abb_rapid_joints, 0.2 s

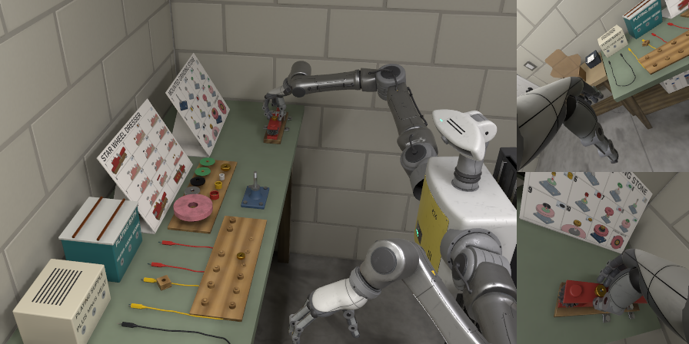R joints 59 108 -73 83 90 -47 34, 513 -815 89, -1 0 -100, 80 -61 -1, 30, tips 15 27 134, 26 74 135, 7 74 135, -11 44 71. L joints 18 89 21 137 89 -93 52, 460 401 202, 0 0 -100, -100 0 0, 104, tips 9 10 133, 25 -112 135, 7 -113 135, -11 -113 131. Torso joints 614. Base. Camera 610 1180 1083, -1 -85 -53, -100 2 0
T_ROB_R: MoveAbsJ [58.9,108.4,-72.6,82.8,89.6,-47.4,34.4], vmax, fine, tool0;
T_ROB_R: g_MoveTo 30.3;
T_ROB_R: Set_thumb [14.7,27.3,134.5];
T_ROB_R: Set_index [25.7,73.7,135.2];
T_ROB_R: Set_middle [7.0,74.0,135.3];
T_ROB_R: Set_ring [-10.5,43.6,70.8];
T_ROB_L: MoveAbsJ [18.3,89.3,21.0,137.5,89.0,-93.4,51.9], vmax, fine, tool0;
T_ROB_L: g_MoveTo 103.7;
T_ROB_L: Set_thumb [8.8,9.9,133.1];
T_ROB_L: Set_index [24.9,-112.5,134.8];
T_ROB_L: Set_middle [6.5,-112.5,135.3];
T_ROB_L: Set_ring [-11.4,-113.3,131.3];
Set_torso [613.9];
Set_base [0.0,0.0,0.0];

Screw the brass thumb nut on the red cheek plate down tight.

T_ROB_R: MoveAbsJ [59.6,106.5,-70.4,72.3,113.2,-48.3,-6.0], vmax, fine, tool0;
T_ROB_R: g_MoveTo 30.1;
T_ROB_R: Set_thumb [14.5,27.5,134.5];
T_ROB_R: Set_index [25.7,73.5,135.2];
T_ROB_R: Set_middle [7.2,74.3,135.5];
T_ROB_R: Set_ring [-10.6,44.0,70.5];
T_ROB_L: MoveAbsJ [18.5,89.4,20.6,137.4,88.9,-93.2,51.9], vmax, fine, tool0;
